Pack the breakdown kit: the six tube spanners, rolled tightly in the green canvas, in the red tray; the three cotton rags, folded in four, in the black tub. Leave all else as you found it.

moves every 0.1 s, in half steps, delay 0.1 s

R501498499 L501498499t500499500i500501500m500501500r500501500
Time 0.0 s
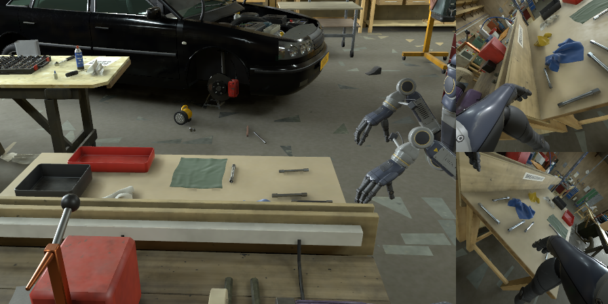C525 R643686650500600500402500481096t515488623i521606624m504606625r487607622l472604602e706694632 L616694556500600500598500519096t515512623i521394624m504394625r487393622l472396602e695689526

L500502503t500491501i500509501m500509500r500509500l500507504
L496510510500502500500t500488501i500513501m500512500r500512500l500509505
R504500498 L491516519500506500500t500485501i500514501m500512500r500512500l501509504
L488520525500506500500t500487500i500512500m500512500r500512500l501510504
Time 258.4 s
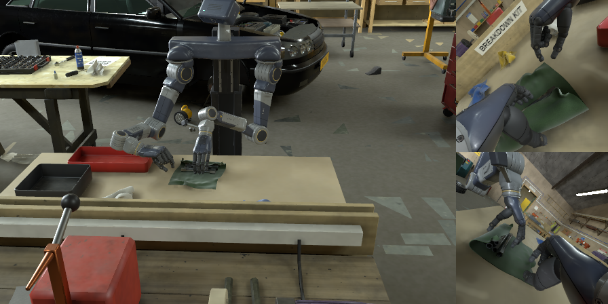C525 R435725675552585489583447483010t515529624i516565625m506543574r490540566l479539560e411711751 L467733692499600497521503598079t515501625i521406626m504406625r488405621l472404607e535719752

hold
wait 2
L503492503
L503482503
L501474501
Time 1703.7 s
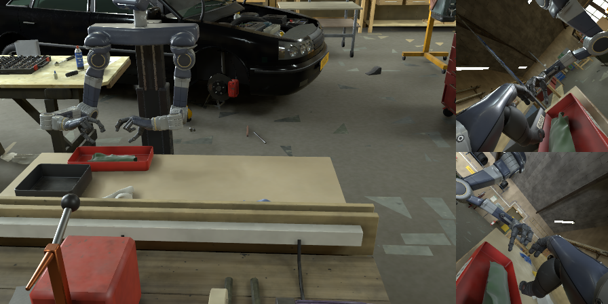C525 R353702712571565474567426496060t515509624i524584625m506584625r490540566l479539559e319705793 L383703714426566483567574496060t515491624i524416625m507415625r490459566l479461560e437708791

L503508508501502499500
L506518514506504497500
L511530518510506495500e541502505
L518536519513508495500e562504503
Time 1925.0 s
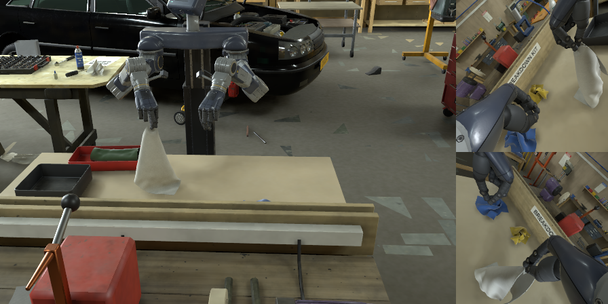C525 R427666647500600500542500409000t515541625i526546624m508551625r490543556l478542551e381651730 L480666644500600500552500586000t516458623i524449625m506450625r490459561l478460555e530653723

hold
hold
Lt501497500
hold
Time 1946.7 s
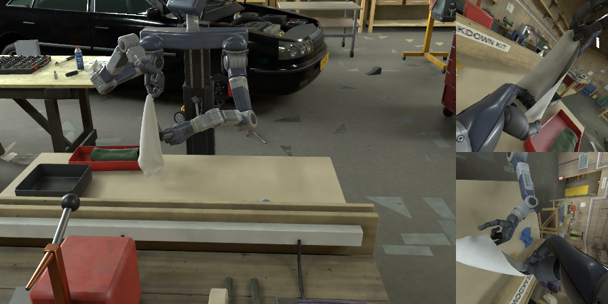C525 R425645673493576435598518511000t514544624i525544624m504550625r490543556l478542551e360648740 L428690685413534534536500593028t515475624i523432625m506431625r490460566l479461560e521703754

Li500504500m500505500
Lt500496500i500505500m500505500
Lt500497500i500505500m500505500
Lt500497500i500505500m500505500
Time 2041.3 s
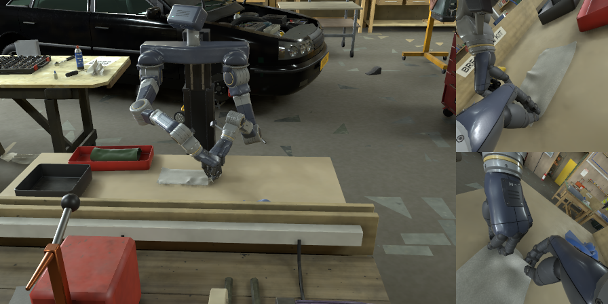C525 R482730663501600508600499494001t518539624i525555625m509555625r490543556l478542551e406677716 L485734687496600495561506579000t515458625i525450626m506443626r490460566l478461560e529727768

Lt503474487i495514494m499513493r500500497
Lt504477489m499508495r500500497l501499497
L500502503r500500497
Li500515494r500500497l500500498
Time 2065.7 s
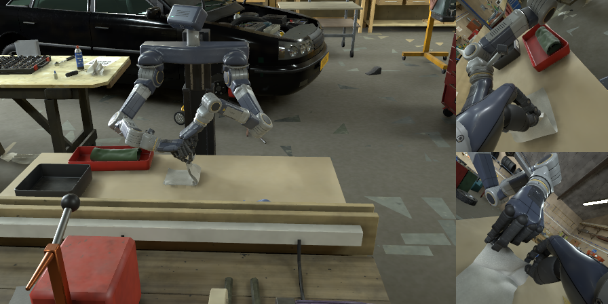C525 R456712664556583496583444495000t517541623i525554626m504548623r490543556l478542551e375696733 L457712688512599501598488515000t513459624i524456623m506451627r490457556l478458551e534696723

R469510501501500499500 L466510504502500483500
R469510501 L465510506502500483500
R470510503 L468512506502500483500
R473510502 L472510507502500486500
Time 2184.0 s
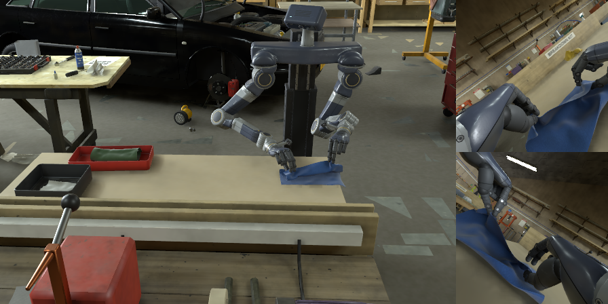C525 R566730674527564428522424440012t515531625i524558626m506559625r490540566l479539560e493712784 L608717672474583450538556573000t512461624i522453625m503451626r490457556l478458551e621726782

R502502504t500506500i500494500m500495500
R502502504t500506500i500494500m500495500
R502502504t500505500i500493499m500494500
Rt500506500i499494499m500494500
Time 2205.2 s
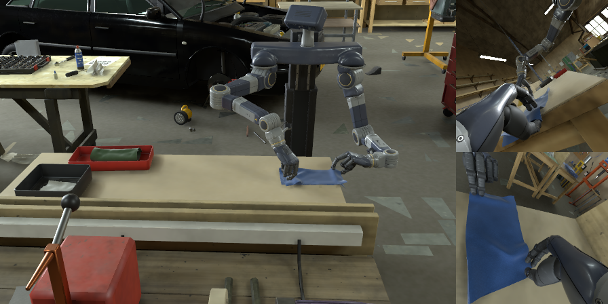C525 R561729660492599507572511431006t515536624i524558625m506557625r490540566l479539560e491664728 L619735684424564491564577507026t515474624i523433626m507432625r490460566l479461560e669728762

L499490501
L499488501501500496500
L499488501501498496500
L499492501
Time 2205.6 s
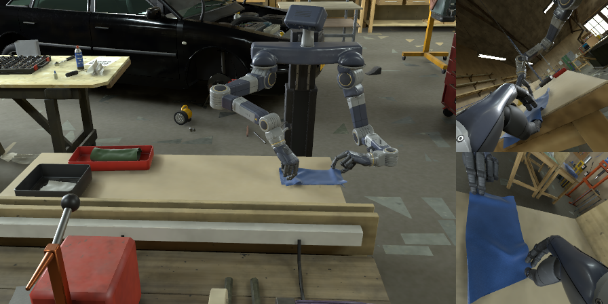C525 R561729660492599507572511431006t515536624i524558625m506557625r490540566l479539560e491664728 L619734684426566492566575507026t515474624i523433626m507432625r490460566l479461560e670727762

hold
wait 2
L503500503t500495500i500506500m500505500
L503502503e508494497
L503502503t500495500i500506500m500505500
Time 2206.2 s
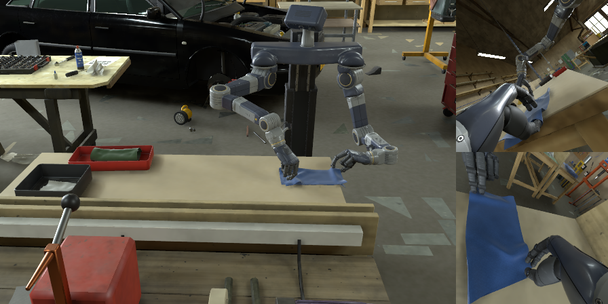C525 R561729660492599507572511431006t515536624i524558625m506557625r490540566l479539560e491664728 L619733684426567491566575508021t515471624i524436626m507435626r490460566l479461560e670727763

L504502501t500496500i500506500m500506500
L503502503t500496500i500506500m500505500
L503502503t500496500i500506500m500506500
L503504503t500496500i500506500m500506500
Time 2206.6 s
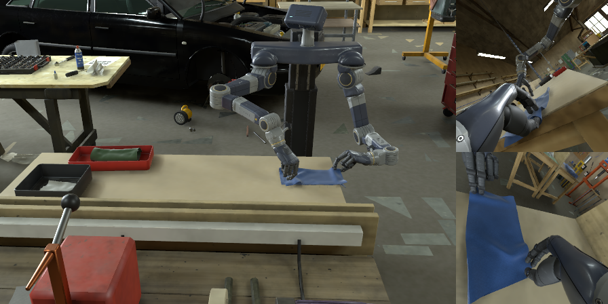C525 R561729660492599507572511431006t515536624i524558625m506557625r490540566l479539560e491664728 L619734685426567491566575508008t515466624i524443626m507442626r490460566l479461560e670727763

L504504501t500496500i500507500m500506500
L504502501t500496500i500507499m500506500
L503502503t500495500i500506498m500506500
Lt500495500m500506500
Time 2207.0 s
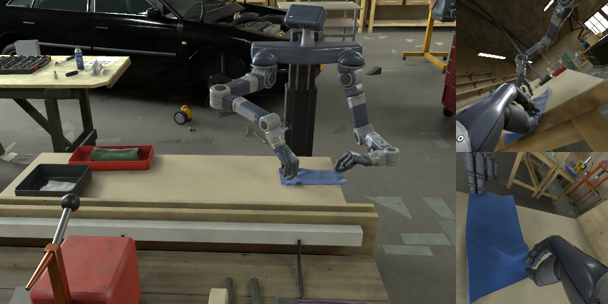C525 R561729660492599507572511431006t515536624i524558625m506557625r490540566l479539560e491664728 L620735685426567491566575508000t515463625i524450626m507449626r490460566l479461560e670727763

L501500501t500493500
Lt500492499
Lt501486496i498504499m498508496r500500499l500500499
Lt503476491i496509497m498512493r500500497l500500497
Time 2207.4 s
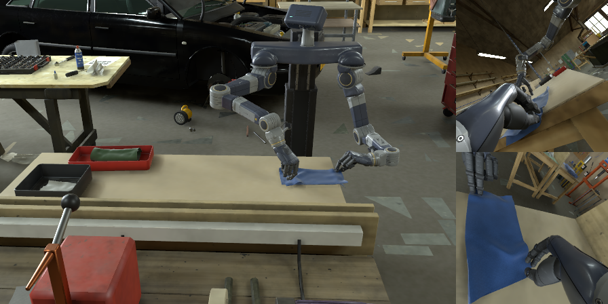C525 R561729660492599507572511431006t515536624i524558625m506557625r490540566l479539560e491664728 L621735685426567491566575508000t514462626i525451625m507450627r490460566l479461560e671727763

Lt504469486i495513494m497516490l501500497
Lr500500497
Lm496514491r500500497l501499498
Lr500500497l501500498
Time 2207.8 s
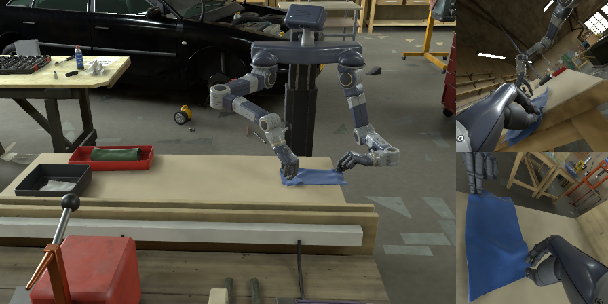C525 R561729660492599507572511431006t515536624i524558625m506557625r490540566l479539560e491664728 L621735684426567491566575508000t514460625i524454624m507451626r490460563l479461557e671727763

Lr500500497l500500498
R500500503 Lr500500497l500500498
R500504503 L500498503499502499500l500500498
R501508501501500501500 L500498503500502497500r500499498l500499498
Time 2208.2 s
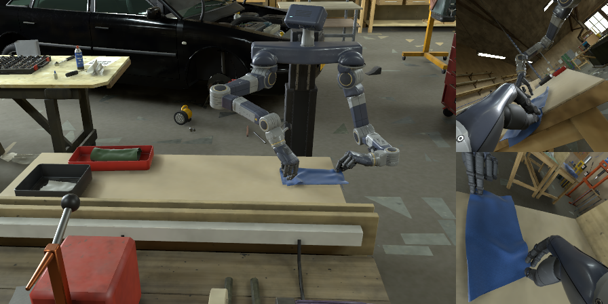C525 R561729660492599507572511431006t515536624i524558625m506557625r490540566l479539560e491664728 L621735685426567491566574508000t514460625i524455624m507451626r491460559l479460554e671727763

R503512503 L501496501500500497500l500499498
R502512504503498503500 L501496501500500497500r499499498
R502512504 L501496501501500496500r499499499l500499499
R503510503500500503500
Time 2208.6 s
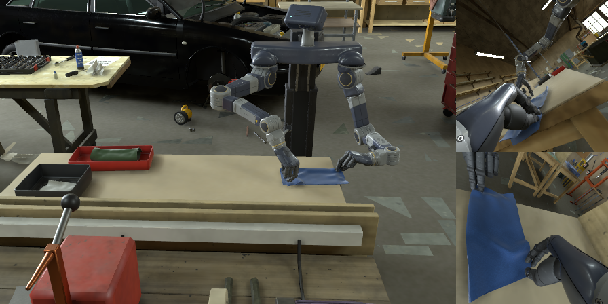C525 R561731661491599509572513432006t515536624i524558625m506557625r490540566l479539560e492665727 L621735685428569492568573507000t514460625i524455624m507451626r490459557l479459552e671727762

R500508503 L501498501r500498499
R500504503 L501498501499500499500
hold
hold
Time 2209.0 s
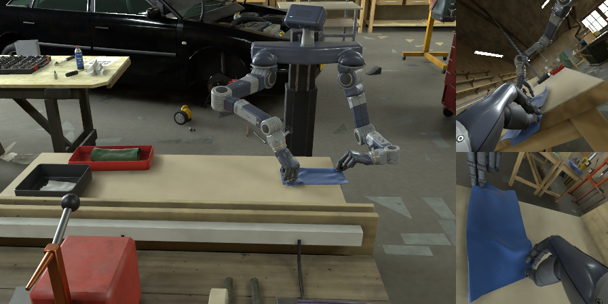C525 R562733661490599509572514432006t515536624i524558625m506557625r490540566l479539560e493666727 L621734684429570492569572507000t514460625i524455624m507451626r490457556l478459551e671726762

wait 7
R500500503
R497500503
R495500506
R492500506
R490500507
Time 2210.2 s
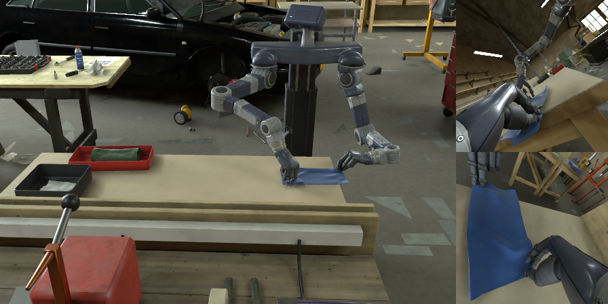C525 R561734661490599509572514432006t515536624i524558625m506557625r490540566l479539560e492666728 L621734684429570492569572507000t514460625i524455624m507451626r490457556l478459551e671726762

R490500507
R493502507
R493502507
R490502507i500499500
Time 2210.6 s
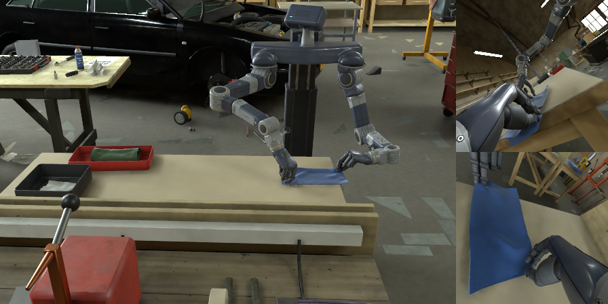C525 R559734662490599509572513432006t515536624i524558625m506557625r490540566l479539560e490666730 L621734684429570492569572507000t514460625i524455624m507451626r490457556l478459551e671726762

R490500507
R493500505
R497500503
hold
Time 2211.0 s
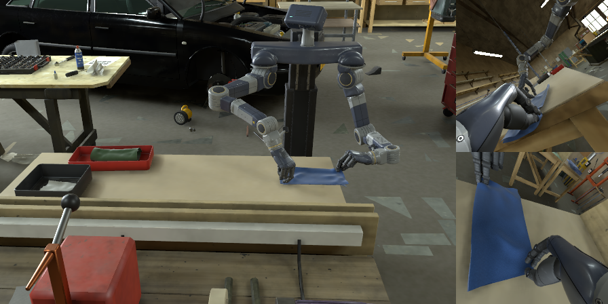C525 R558734663490599509572513432006t515536624i524557625m506557625r490540566l479539560e489666731 L621734684429570492569572507000t514460625i524455624m507451626r490457556l478459551e671726762

hold
hold
R499482501i499501500
R500464503
R513456501501496501500
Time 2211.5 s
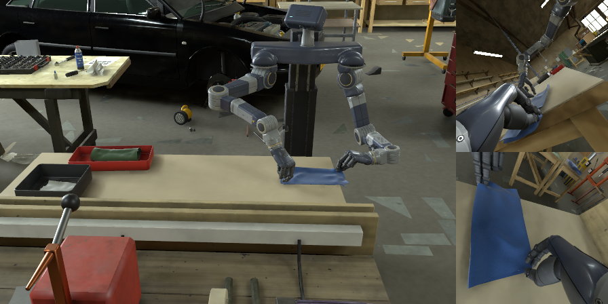C525 R557730663490599509572514432006t515536624i523557625m506557625r490540566l479539560e489665731 L621734684429570492569572507000t514460625i524455624m507451626r490457556l478459551e671726762

R528456499503488503500i501500500
R538460494504482504500e531474466
R544466494504478504500
R548468495504476504500 L501498501
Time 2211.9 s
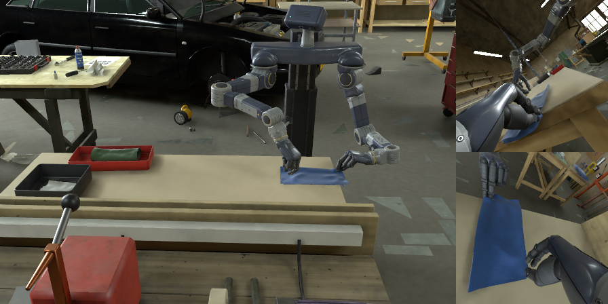C525 R565722662486598510580517442006t515536624i524557625m506557625r490540566l479539560e495660725 L621735684429570492569572507000t514460625i524455624m507451626r490457556l478459551e671727762

R545470495504478504500
R534478499502484504500
R521486501500490503500
R510492501501496501500
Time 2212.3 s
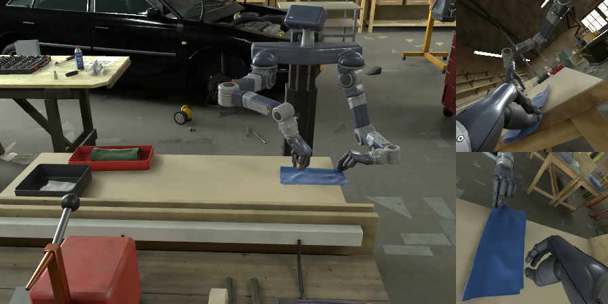C525 R572717661482598510586521453006t515536624i524557625m506557625r490540566l479539560e501658719 L621734684429570492569572507000t514460625i524455624m507451626r490457556l478459551e672727762

hold
hold
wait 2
L497498503 B500501500
L493498505 B501504499
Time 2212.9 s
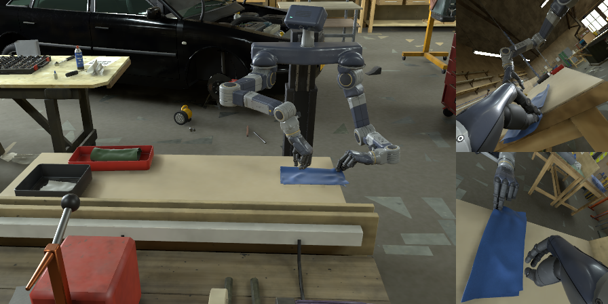C525 R572717661482598511586521453006t515536624i524557625m506557625r490540566l479539560e502658719 L621734684429570492569572507000t514460625i524455624m507451626r490457556l478459551e672727762

R501500501 L488500508 B502507498
L486500509500498500500 B502510497
L485500508 B502511497
L485498508 B502511497
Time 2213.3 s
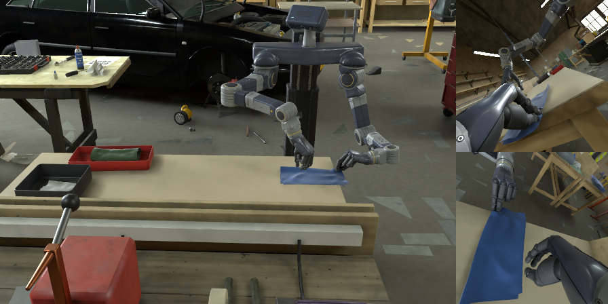C525 R575717660482598511586521453006t515536624i524557625m506557625r490540566l479539560e506658719 L621734685429570492569572508000t514460625i524455624m507451626r490457556l478459551e673728762

L486498509 B502509498
L489500506 B501506499
hold
L497498503
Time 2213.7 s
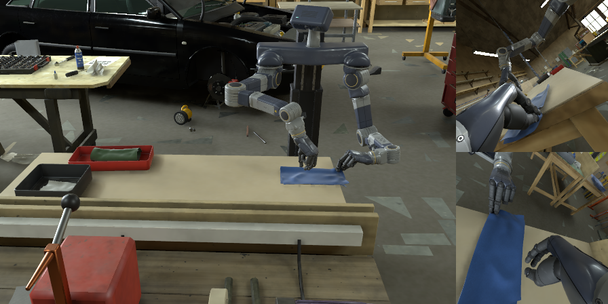C525 R578717660482598511585521452006t515536624i524557625m506557625r490540566l479539560e508658718 L621735685429570492569572507000t514460625i524455624m507451626r490457556l478459551e675728762

hold
hold
hold
hold
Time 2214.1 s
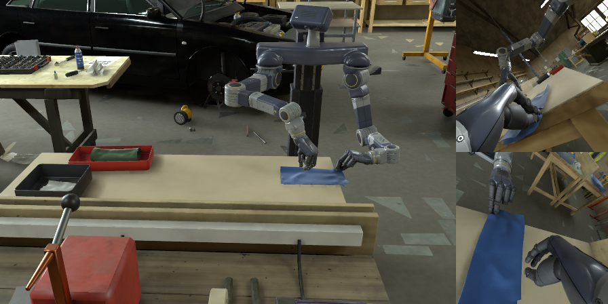C525 R577717660482598511585521452006t515536624i524557625m506557625r490540566l479539560e508658718 L621734685429570492569572507000t514460625i524455624m507451626r490457556l478459551e674728762

hold
R507498504500498503500t500491500i500508500m500509500
R516496504500494506500t500483500i500517500m500517500
R524496503500490506500t500478500i499521500m500522500
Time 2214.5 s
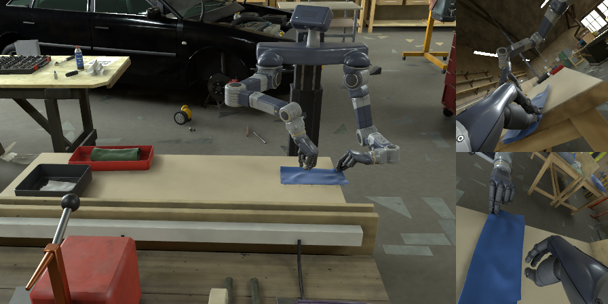C525 R579717660480597511586522453015t515532625i524562625m506562625r490540566l479539560e510658717 L621734685429570492569572507000t514460625i524455624m507451626r490457556l478459551e674728762

R531496504500490506500i500516500
R533496506500490508500i500508500
R531496504500488508500
R531496504502488507500
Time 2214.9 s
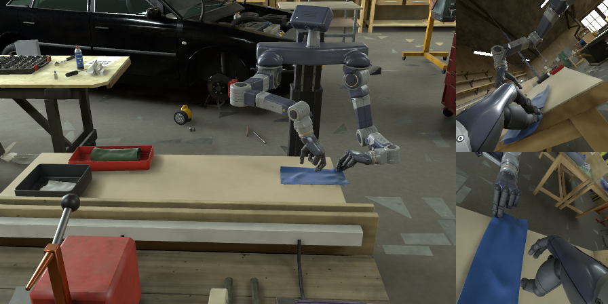C525 R585716660474596509588528460053t515513624i524581625m506581625r490540566l479539560e516656713 L621734685429570492569572507000t514460625i524455624m507451626r490457556l478459551e674728762

R533494506502490507500
R531496507500490508500e540484483
R530496506500488508500
R531494504500488508500
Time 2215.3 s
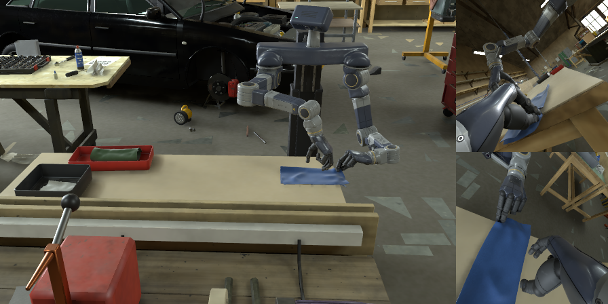C525 R591716661467594508589533468054t515512624i524581625m506581625r490540566l479539560e524654710 L621734685429570492569572507000t514460625i524455624m507451626r490457556l478459551e675729762

R531494504500490508500
R530496506500490508500
R530498506500488508500
R530502503500490506500
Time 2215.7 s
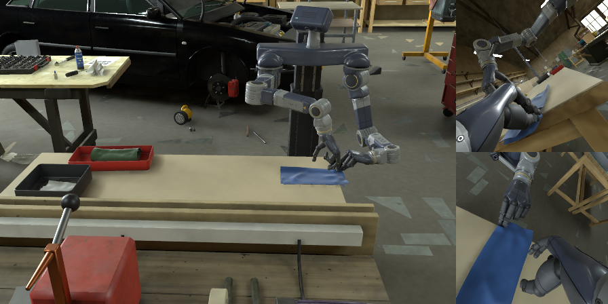C525 R598715662461592506589539476054t515512624i524581625m506581625r490540566l479539560e533653707 L621734685429570492569572507000t514460625i524455624m507451626r490457556l478459551e675729762

R528506502500492506500
R530508500500492506500
R530510500500494506500
R527510500500494506500
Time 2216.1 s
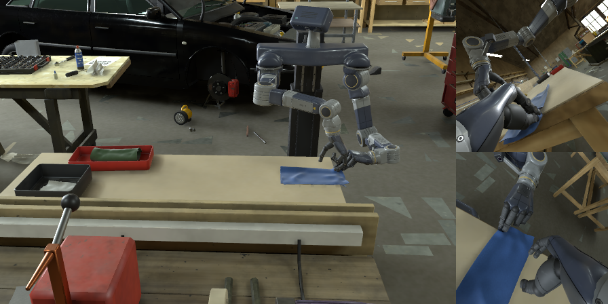C525 R605716661457590504588543482054t515512624i524581625m506581625r490540566l479539560e542654706 L621734685429570492569572507000t514460625i524455624m507451626r490457556l478459551e675729762

R527510500500492506500e540498498
R528510499502494504500
R530510500500494503500
R527512500499494504500
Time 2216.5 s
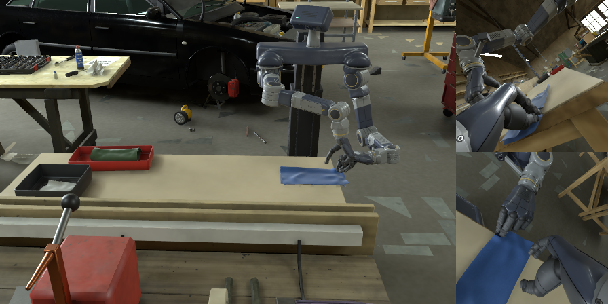C525 R611719661453588502587547487054t515512624i524581625m506581625r490540566l479539560e551655705 L621734685429570492569572507000t514460625i524455624m507451626r490457556l478459551e674728762

R527510500500492506500
R527508500500492506500
R528508502500494506500
R527510500500494506500
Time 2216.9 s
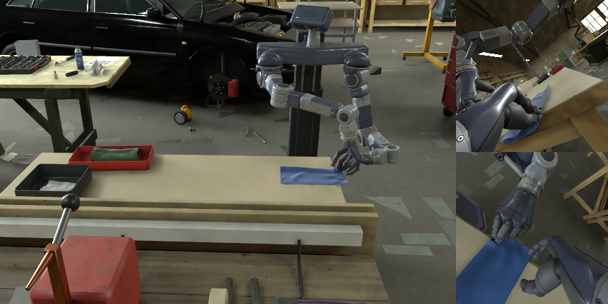C525 R617721660449586500586551492054t515512624i524581625m506581625r490540566l479539560e561656706 L621734685429570492569572507000t514460625i524455624m507451626r490457556l478459551e674728762

R524514500500494506500
R516520501499496504500
R509526502499498504500
R503528503500500506500
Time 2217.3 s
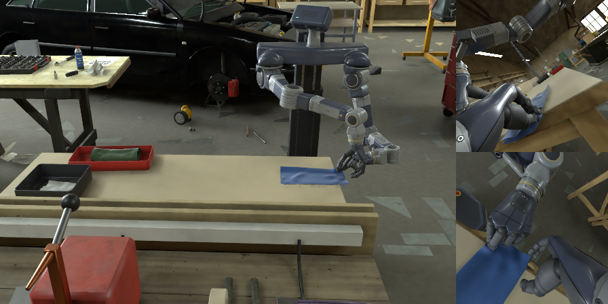C525 R622725660446584498584554495054t515512624i524581625m506581625r490540566l479539560e569659708 L621734685429570492569572507000t514460625i524455624m507451626r490457556l478459551e674728762

R500528503500500506500
R500528503500498506500
R500530503500500506500
R502530504500500506500
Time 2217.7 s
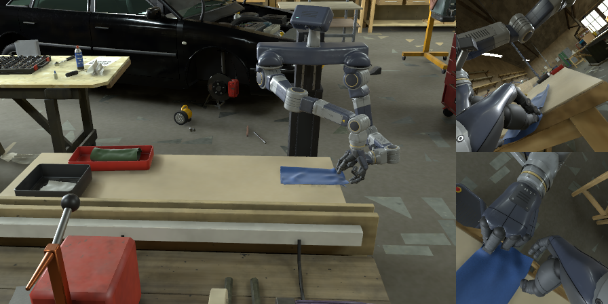C525 R623731660442581499581558495054t515512624i524581625m506581625r490540566l479539560e575663710 L621734685429570492569572507000t514460625i524455624m507451626r490457556l478459551e674728762

R499528504500500506500
R490524505499500504500
R482518505
R475508504499500501500
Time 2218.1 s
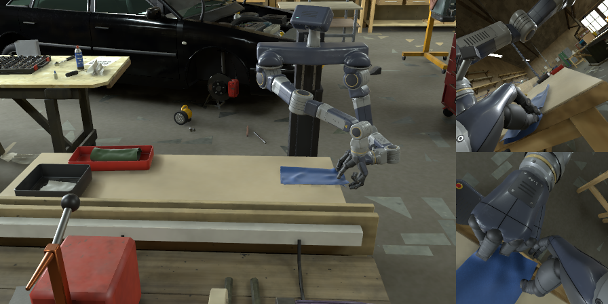C525 R622737660439579499579561495054t515512624i524581625m506581625r490540566l479539560e577666711 L621734685429570492569572507000t514460625i524455624m507451626r490457556l478459551e674728762

R472500504e467492489
R469494504500500497500
R470490505500500494500
R479482502500500492500
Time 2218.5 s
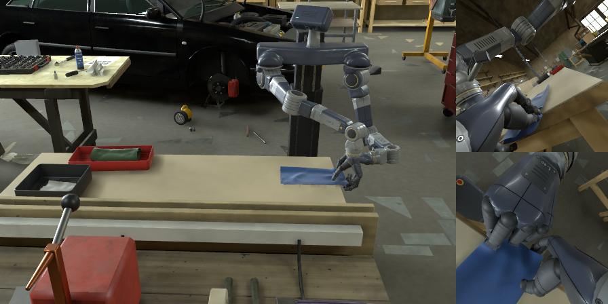C525 R616738661439579498579561495054t515512624i524581625m506581625r490540566l479539560e567664707 L621734685429570492569572507000t514460625i524455624m507451626r490457556l478459551e674729762

R487476502499500486500
R493478505501500487500
R494484503500500492500
hold
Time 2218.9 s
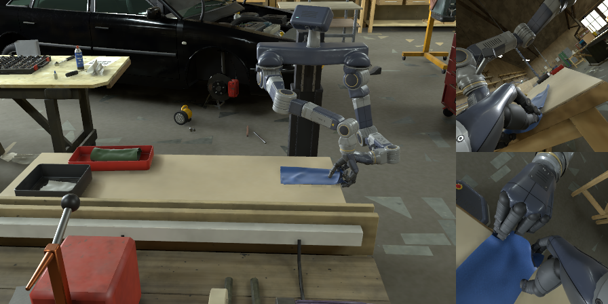C525 R614734661446584498584554495054t515512624i524581625m506581625r490540566l479539560e559663706 L621734685429570492569572507000t514460625i524455624m507451626r490457556l478459551e674729762

hold
hold
R497498503
hold
hold
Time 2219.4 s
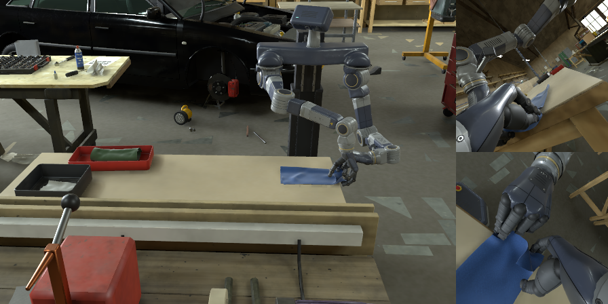C525 R614733661447585498585553495054t515512624i524581625m506581625r490540566l479539560e558662706 L621734685429570492569572507000t514460625i524455624m507451626r490457556l478459551e674729762

hold
hold
hold
R497500503
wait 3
R497498503500500497500
R494498503500500494500
R494498503500500489500
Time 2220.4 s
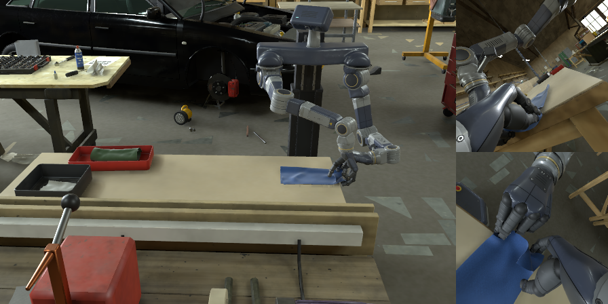C525 R613733661448586498586551495054t515512624i524581625m506581625r490540566l479539560e556663706 L621734685429570492569572507000t514460625i524455624m507451626r490457556l478459551e674729762

R496498504500500489500
R494498503500500489500
R494498503499500486500
R493498505499500486500e472500498
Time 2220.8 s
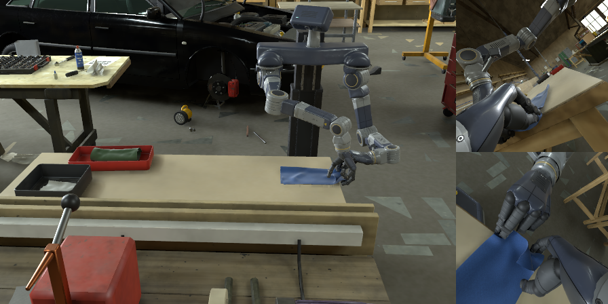C525 R613733661457590497590543495054t515512624i524581625m506581625r490540566l479539560e550664706 L621734685429570492569572507000t514460625i524455624m507451626r490457556l478459551e674729762

R493498505500500489500e475500501
R494498503500500489500
R496498504500500489500
R496498502500500492500
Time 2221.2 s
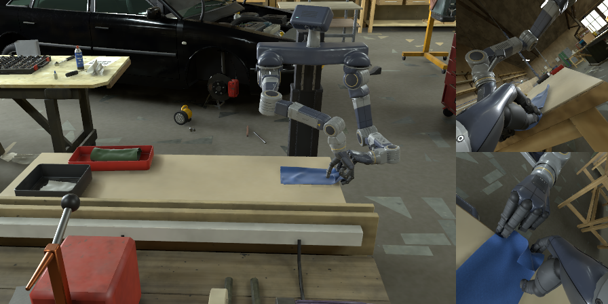C525 R612733661465594497594535495054t515512624i524581625m506581625r490540566l479539560e544665706 L621734685429570492569572507000t514460625i524455624m507451626r490457556l478459551e674728762

R496498502500500494500
hold
R500500503
hold
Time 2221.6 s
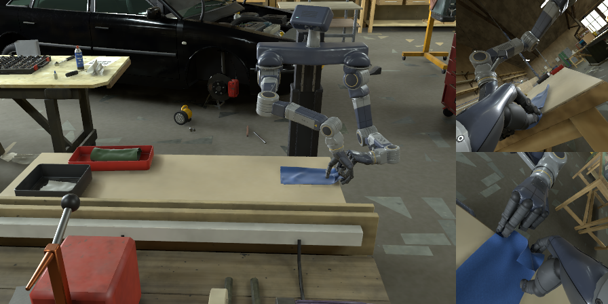C525 R612733661467594497594533495054t515512624i524581625m506581625r490540566l479539560e542665706 L621734685429570492569572507000t514460625i524455624m507451626r490457556l478459551e674728762

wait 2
R500500503t500508500i500493500m500493500
R503500503t500513500i500488500m500488500
R506500503t500512500i500488500m500488500
R506500503t500511500i500487500m500488500
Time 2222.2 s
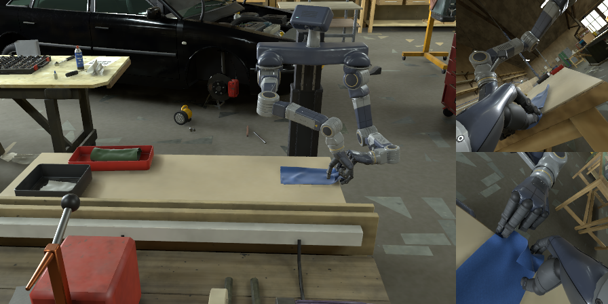C525 R613734661467594497594533495036t515521625i524572626m506572625r490540566l479539560e543665706 L621734685429570492569572507000t514460625i524455624m507451626r490457556l478459551e674728762

R504502501t500510500i500494500m500490500
R504502501t500504500i499500500m500495500
R503502500t500504500m500501500
R501502501t501504498i499494499m500496498
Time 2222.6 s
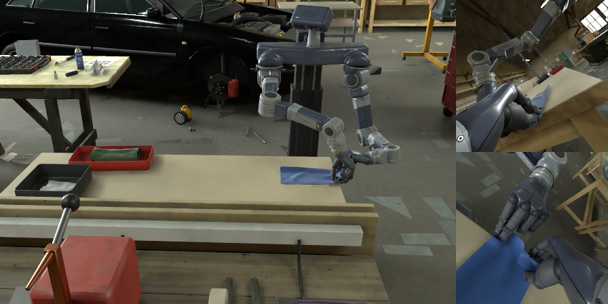C525 R614734661467594497594533495019t515531625i523567626m506563626r490540566l479539560e545666706 L621734685429570492569572507000t514460625i524454624m507451626r490457556l478459551e674728762

R503500503t501508497i500491498m500494498r500500498l500501498
R506500503r500500497l501500497
R506500503t500502499i500497499m500498499l501500497
R504500501t500501500m500499499r500501498l500500498
